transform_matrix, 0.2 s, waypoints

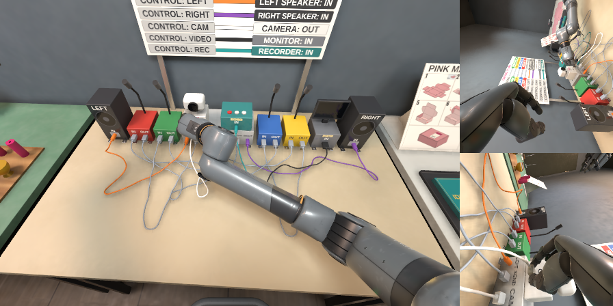R 641 121 109, 74 -2 -68, 30 91 30, 3, tips 15 34 123, 25 60 125, 6 45 63, -14 43 56. L 565 527 385, 75 -4 -66, -19 94 -27, 5, tips 17 -31 123, 25 -62 125, 6 -44 75, -13 -40 67. Base. Head 0 50. Camera 127 0 600, 64 0 -77, 0 -100 0
right matrix: -0.608 0.298 0.736 0.641 0.425 0.905 -0.015 0.121 -0.671 0.303 -0.677 0.109; gripper: 0.003; thumb: 0.015 0.034 0.123; index: 0.025 0.060 0.125; middle: 0.006 0.045 0.063; ring: -0.014 0.043 0.056
left matrix: -0.631 -0.188 0.752 0.565 -0.329 0.944 -0.040 0.527 -0.702 -0.272 -0.658 0.385; gripper: 0.005; thumb: 0.017 -0.031 0.123; index: 0.025 -0.062 0.125; middle: 0.006 -0.044 0.075; ring: -0.013 -0.040 0.067
base: 0.000 0.000 0.000
head: -0.001 0.874

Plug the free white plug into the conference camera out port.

right matrix: -0.638 0.198 0.744 0.645 0.366 0.928 0.066 0.122 -0.678 0.315 -0.665 0.106; gripper: 0.001; thumb: 0.019 0.046 0.119; index: 0.024 0.047 0.121; middle: 0.006 0.045 0.064; ring: -0.013 0.042 0.056
left matrix: -0.631 -0.188 0.752 0.565 -0.329 0.944 -0.040 0.526 -0.702 -0.272 -0.658 0.385
